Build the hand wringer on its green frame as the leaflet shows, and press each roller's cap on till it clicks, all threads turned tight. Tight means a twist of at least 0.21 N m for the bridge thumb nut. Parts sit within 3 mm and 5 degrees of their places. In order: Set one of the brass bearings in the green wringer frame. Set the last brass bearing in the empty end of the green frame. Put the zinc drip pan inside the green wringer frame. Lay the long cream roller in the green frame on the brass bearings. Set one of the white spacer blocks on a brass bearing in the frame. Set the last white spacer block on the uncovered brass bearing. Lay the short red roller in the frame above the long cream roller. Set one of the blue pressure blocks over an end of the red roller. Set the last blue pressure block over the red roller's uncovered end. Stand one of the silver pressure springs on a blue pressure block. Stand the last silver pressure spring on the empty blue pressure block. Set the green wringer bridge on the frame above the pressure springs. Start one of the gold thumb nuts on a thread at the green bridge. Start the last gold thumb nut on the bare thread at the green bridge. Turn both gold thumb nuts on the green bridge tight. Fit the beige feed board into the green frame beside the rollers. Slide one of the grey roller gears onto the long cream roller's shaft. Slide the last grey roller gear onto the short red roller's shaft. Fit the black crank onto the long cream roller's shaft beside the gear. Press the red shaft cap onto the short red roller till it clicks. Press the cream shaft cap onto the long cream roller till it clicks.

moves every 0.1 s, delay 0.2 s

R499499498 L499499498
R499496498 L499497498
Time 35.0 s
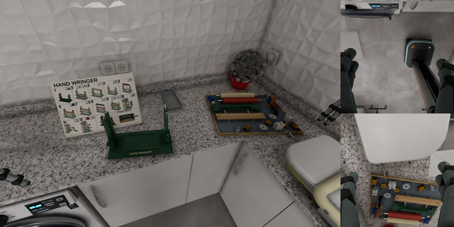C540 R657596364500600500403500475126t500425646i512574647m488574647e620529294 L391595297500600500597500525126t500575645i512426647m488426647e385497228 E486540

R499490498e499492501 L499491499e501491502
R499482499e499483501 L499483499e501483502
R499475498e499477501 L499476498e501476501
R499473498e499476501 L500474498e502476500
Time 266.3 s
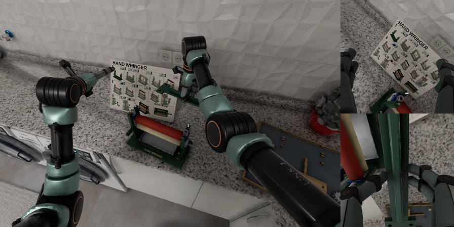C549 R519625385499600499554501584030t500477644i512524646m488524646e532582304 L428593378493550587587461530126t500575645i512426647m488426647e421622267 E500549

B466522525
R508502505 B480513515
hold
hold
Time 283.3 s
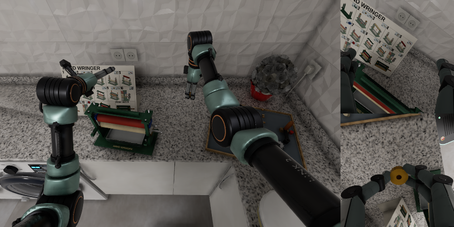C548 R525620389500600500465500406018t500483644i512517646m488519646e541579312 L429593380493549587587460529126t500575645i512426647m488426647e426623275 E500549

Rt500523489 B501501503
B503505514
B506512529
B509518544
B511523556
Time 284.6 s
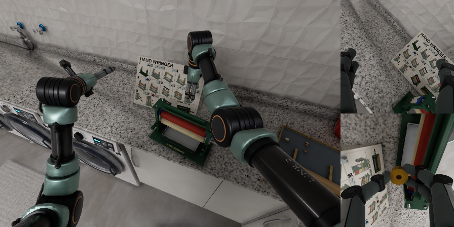C548 R525620389500600500465500406018t500483644i512517646m488519646e541579312 L429593379493549587587460529126t500575645i512426647m488426647e427623274 E500549

B505509523
B502503510
hold
hold
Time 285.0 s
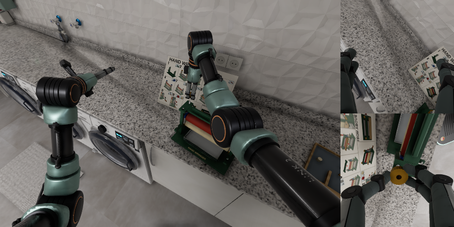C548 R526620389501600500465500406018t500483644i512517646m488519646e542579312 L430593379494549587587460529126t500575645i512426647m488426647e429623274 E500549

hold
hold
hold
hold
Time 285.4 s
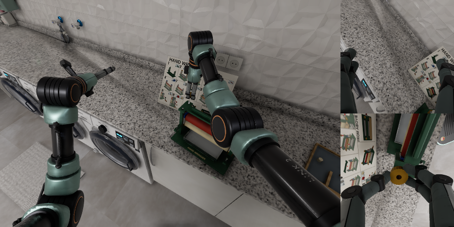C548 R525620389500600500465500406018t500483644i512517646m488519646e540579312 L429593380493549587587460529126t500575645i512426647m488426647e425623275 E500549

hold
hold
R501502498500499500500
R499505498
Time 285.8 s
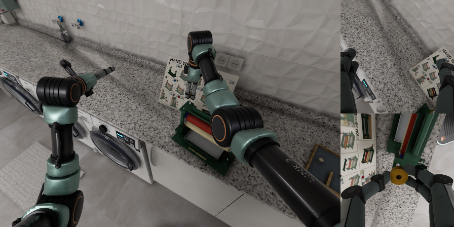C548 R525620389500600500465500406018t500483644i512517646m488519646e541579312 L429593380493549587587460529126t500575645i512426647m488426647e427623275 E500549

R498508498500499500500
R499508498t500522490m500479492
R500505498
hold
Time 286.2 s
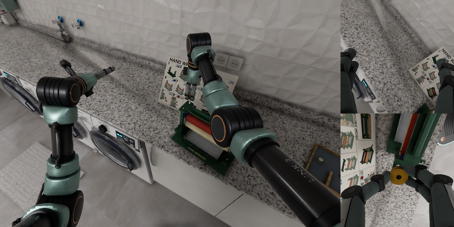C548 R525623389500600500466500406018t500483644i512517646m488519646e540579312 L429593380493549587587460529126t500575645i512426647m488426647e426623275 E500549

hold
R501498498
hold
hold
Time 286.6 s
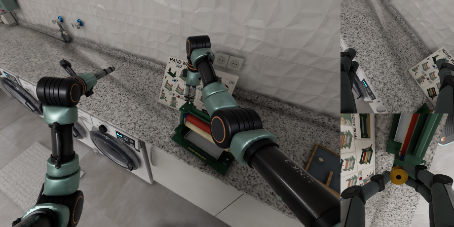C548 R524624389500600500466500406018t500483645i512517646m488519646e540579312 L429593380493549587587460529126t500575645i512426647m488426647e426623275 E500549

R501501499
R501503499
R501504499
R500504499
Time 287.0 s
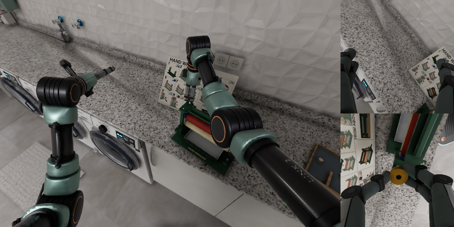C548 R525625390500600500466500406018t500483645i512517646m488519646e541579312 L429593380493549587587460529126t500575645i512426647m488426647e426623275 E500549

R501505499
R501505498
R501505498
R501504498
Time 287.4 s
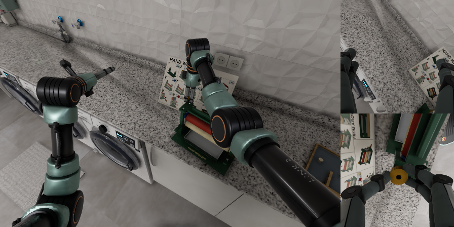C548 R524627390500600500466500406018t500483645i512517646m488519646e541579312 L429593380493549587587460529126t500575645i512426647m488426647e426623275 E500549

R501504498
R501505498
R501505498
hold
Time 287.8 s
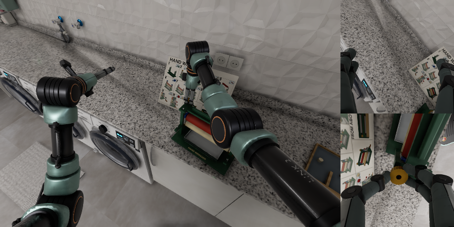C548 R524630390500600500466500406018t500483645i512517646m488518646e541579312 L429593380493549587587460529126t500575645i512426647m488426647e426623275 E500549

hold
R501499499
hold
hold
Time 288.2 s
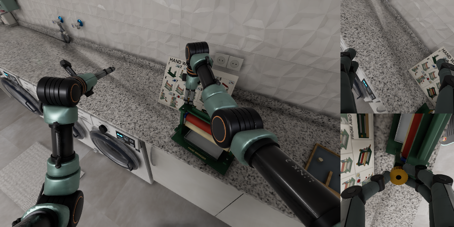C548 R524630390500600500466500406018t500482645i512517646m488518646e541579312 L429593380493549587587460529126t500575645i512426647m488426647e426623275 E500549

hold
hold
hold
R501500498501513500500t500521491i500484493m500481492
R501500498501527500500t500517493i500487495m500484494
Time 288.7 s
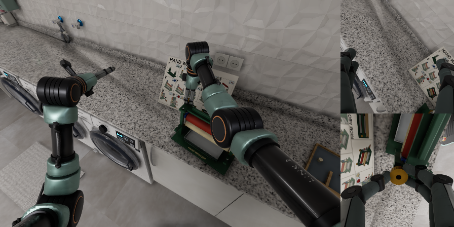C548 R524630390500600500465500406018t500482645i512517646m488518646e541579312 L429593380493549587587460529126t500575645i512426647m488426647e426623275 E500549

R501500498500541500500t500514495i500489496m500486495
R501500498500549500500t500513496i500490497m500488496
R501500498500555500500t500512496i500491497m500489496
R501500499500556500500t500511496i500492497m500490496
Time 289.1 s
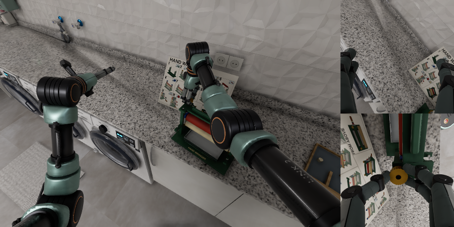C548 R524630390500600500418500443019t500482645i512517646m488518646e541580312 L429593380493549587587460529126t500575645i512426647m488426647e426623275 E500549

R501500499500555500500t500510497i500493498m500491497
R501500499500555500500t500508497
R501500499500556500500i500493498m500492497
R501500499500555500500i500494498
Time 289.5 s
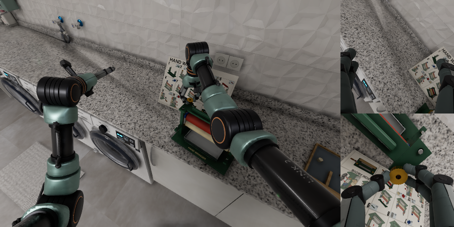C548 R524630390500600500401500516020t500481645i512517646m488519646e541580312 L429593380493549587587460529126t500575645i512426647m488426647e426623275 E500549

R501500499500556500500
R501500499501556500500t500509497m500492498
R502500499501557500500t500510497i500493498
R502500499500556500500t500511496
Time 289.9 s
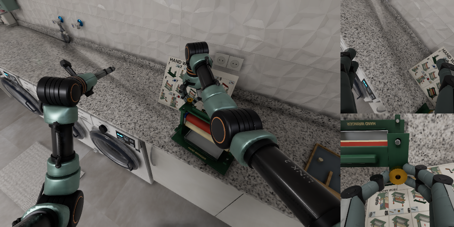C548 R524630390500600500434500575020t500481645i512517646m488518645e541580312 L429593380493549587587460529126t500575645i512426647m488426647e427623275 E500549

R502500499500555500500m500491497
R502500499500555500500t500510497i500494498m500492497
R502500499500556500500
R502500499500557500500
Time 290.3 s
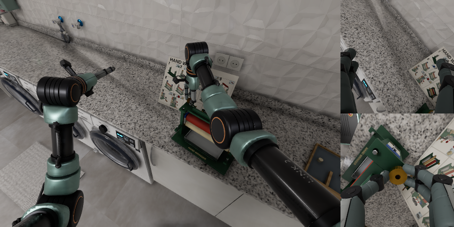C548 R524630389500600500505500600019t500481645i512517646m488518646e541580312 L429593380493549587587460529126t500575645i512426647m488426647e427623275 E500549

R502500498500556500500
R502500498500556500500
R502500498500556500500t500509497i500495498m500493498
R502500498500555500500
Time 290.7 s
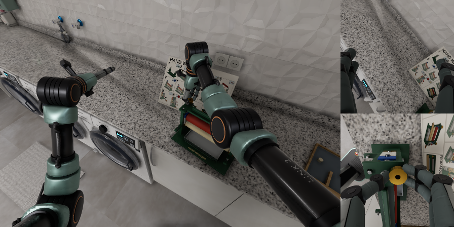C548 R524630390500600499575501566020t500481646i512516646m488518646e541579312 L429593380493549587587460529126t500575645i512426647m488426647e427623275 E500549

R502500498500556500500
R502500498500555500500
R501500498500554500500
R501500498500555500500
